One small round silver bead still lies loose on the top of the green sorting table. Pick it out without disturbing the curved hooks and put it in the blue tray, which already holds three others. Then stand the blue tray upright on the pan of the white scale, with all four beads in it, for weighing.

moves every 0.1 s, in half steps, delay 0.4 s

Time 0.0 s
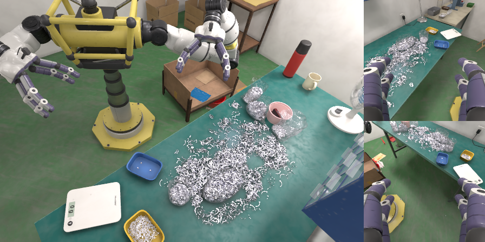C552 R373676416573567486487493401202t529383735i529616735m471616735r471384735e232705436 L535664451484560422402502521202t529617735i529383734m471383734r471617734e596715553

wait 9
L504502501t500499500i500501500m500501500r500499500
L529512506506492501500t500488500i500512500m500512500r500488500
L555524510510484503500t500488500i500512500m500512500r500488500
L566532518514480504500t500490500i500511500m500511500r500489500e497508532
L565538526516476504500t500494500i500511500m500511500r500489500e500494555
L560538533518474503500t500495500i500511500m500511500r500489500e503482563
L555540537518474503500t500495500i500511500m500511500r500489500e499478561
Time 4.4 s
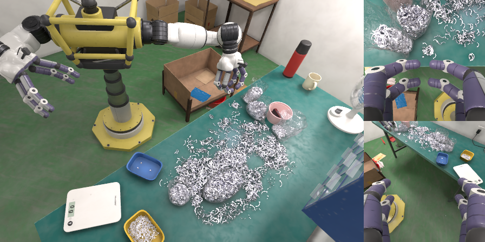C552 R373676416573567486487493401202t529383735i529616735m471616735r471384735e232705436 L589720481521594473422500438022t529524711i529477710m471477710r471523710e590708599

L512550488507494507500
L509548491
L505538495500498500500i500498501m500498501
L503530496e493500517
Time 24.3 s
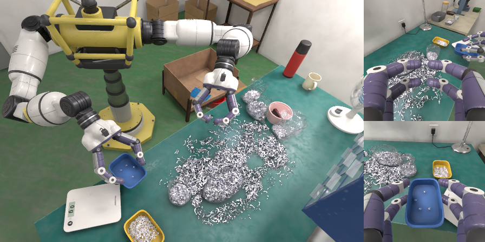C552 R453707335558558442429500430085t529444735i529555735m471562735r471438735e306713420 L542678380481557420403500524015t529520710i529480711m471479711r471520711e603669550

R440514440498530502500m500473496r500528496e498492498
R447518447498526502500m500472495r500529495e485474492
R460524459498520502500m500471495r500530495e483474491
R474528474500512502500m500470495r500531495e483480493
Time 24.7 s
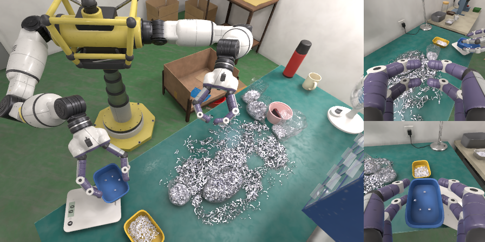C552 R438707321544558431415501447085t529444735i529555735m471561735r471438735e304712419 L542678380481557420403500524015t529520710i529480711m471479711r471520711e603669550

R488532488500506502500m500469494r500532494e484486496
R495528495m500468494e484486496
R500518502m500467494r500534494
Rm500466494r500535493
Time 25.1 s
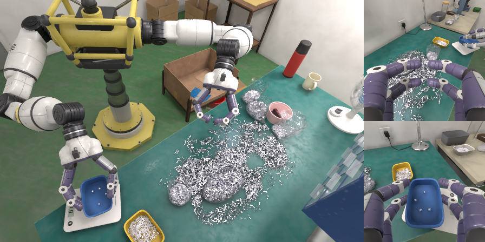C552 R428711311532557425408501461085t529444735i529555735m471561735r471439735e301708418 L542678380481557420403501524015t529520710i529480711m471479711r471520711e603669550

Rm500465493
Rr500536492
Rm500463492r500537492
Rr500538492
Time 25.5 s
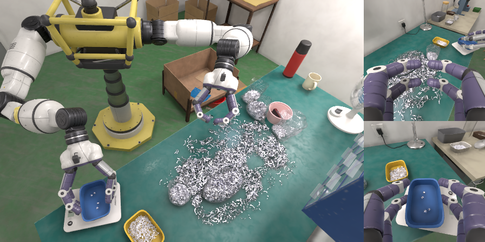C552 R427716309530557423407500463085t529444735i529555735m471561735r471439735e299706417 L542678380481557420403500524015t529520710i529480711m471479711r471520711e603669550

R500500500m500461492r500539492
Rm500460491r500540491
Rr500541491
Rm500459490r500542490
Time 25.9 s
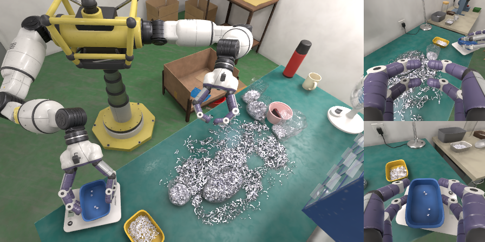C552 R427716310530557424407500463085t529444735i529555735m471561735r471439735e299706417 L542678380481557420403500524015t529520710i529480711m471479711r471520711e603669550

Rm500458490
Rm500457490r500543490
Rm500456489r500544489
Rm500455489r500545489
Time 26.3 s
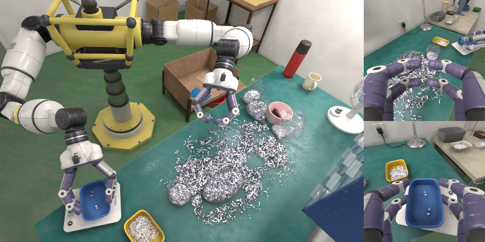C552 R427716310530557424407500463085t529444735i529555735m471561735r471439735e299706417 L542678380481557420403500524015t529520710i529480711m471479711r471520711e603669550

Rm500454489r500546489
R500506500m500453488r500547488
R500514500r500548488
R498518500m500452488
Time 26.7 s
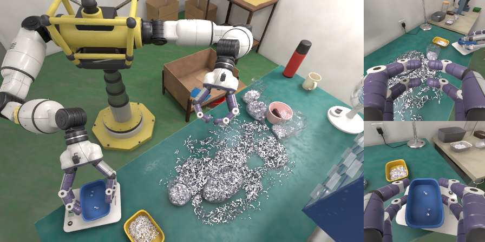C552 R427716310530557424407500463085t529444735i529555735m471561735r471439735e299706417 L542678380481557420403500524015t529520710i529480711m471479711r471520711e603669550

R498516500m500451487r500550487
R500512500m500450487
R502510500m500449486r500551486
R500506500r500552486
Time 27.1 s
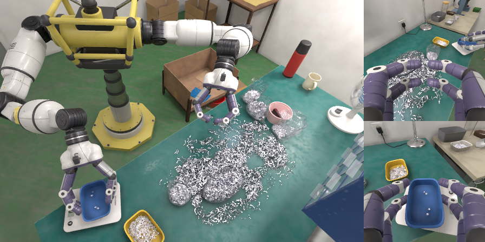C552 R427717310530558424407500463085t529444735i529555735m471561735r471439735e299707418 L542678380481557420403500524015t529520710i529480711m471479711r471520711e603669550

R500504500m500448486
R498502500m500447486r500553486
R500502500502500500500
hold
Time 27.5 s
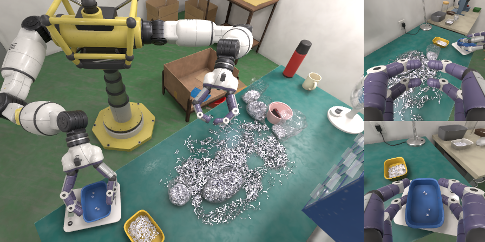C552 R427721310530557424407500463085t529444735i529555735m471561735r471439735e298709418 L542678380481557420403500524015t529520710i529480711m471479711r471520711e603669550

hold
Rt500495500i500505500m500451487r500549487
Rt500483500i500517500m500462492r500538492
Rt500482500i500519500m500467493r500533493
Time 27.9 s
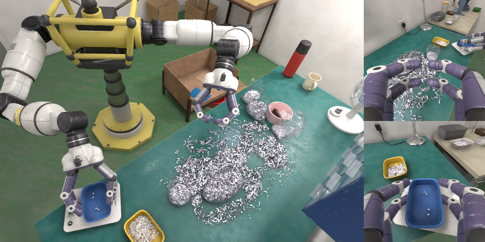C552 R426721310530558424407500463085t529444735i529555735m471561735r471439735e298709418 L542678380481557420403500524015t529520710i529480711m471479711r471520711e603669550

Rm500469494r500531494
Rm500472494r500528494
Rm500474495r500526495
Rm500477496r500523496
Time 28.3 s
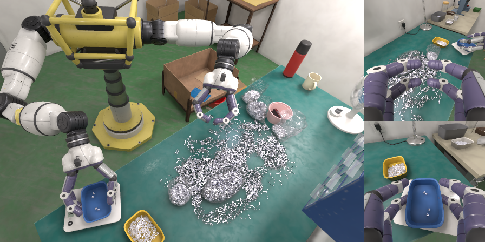C552 R426721310530558424407500463108t529433735i529566735m471561735r471439735e298709418 L542678380481557420403500524015t529520710i529480711m471479711r471520711e603669550

Rm500479496r500521496
Rm500482497r500518497
Rm500484498r500516498
Rm500487498r500513498
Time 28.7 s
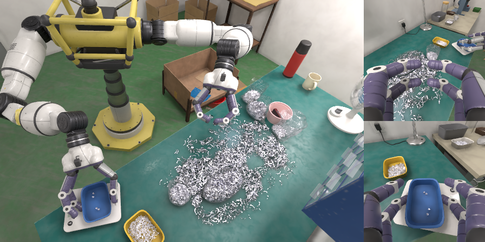C552 R426721310530558424407500463123t529426735i529574735m471561734r471439734e298709418 L542678380481557420403500524015t529520710i529480711m471479711r471520711e603669550

Rm500489499r500511499
Rm500492499r500508499
Rm500494499r500506499
Rm500496500r500504500
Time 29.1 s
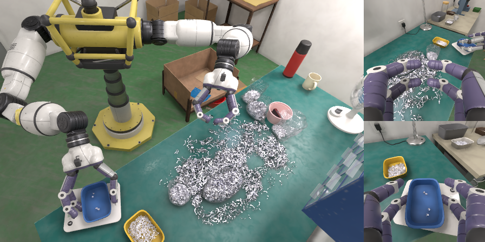C552 R426721310530558424407500463124t529426735i529575735m471562734r471438734e298709418 L542678380481557420403500524015t529520710i529480711m471479711r471520711e603669550

Rm500499500r500501500
Rm500501500r500499500
Rm500503500r500497500
Rm500505500r500495500
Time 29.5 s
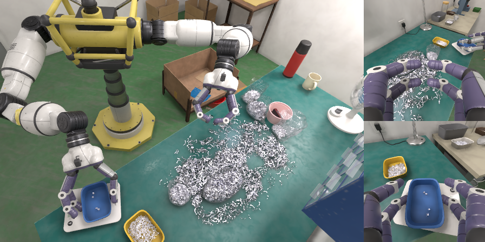C552 R426721310530558424407500463124t529426735i529575735m471562734r471438734e298709418 L542678380481557420403500524015t529520710i529480711m471479711r471520711e603669550

Rm500507500r500493500
Rm500508500r500492500
Rm500506500r500494500
Rm500504500r500496500
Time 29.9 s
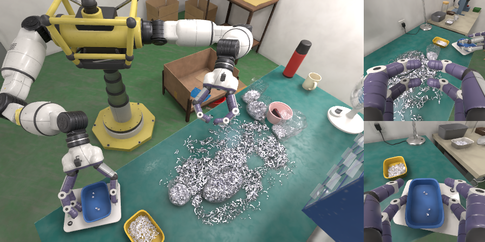C552 R426721310530558424407500463124t529426735i529575735m471564734r471436734e298709418 L542678380481557420403500524015t529520710i529480711m471479711r471520711e603669550

R500488500
R500470500
R500448502
R497432508
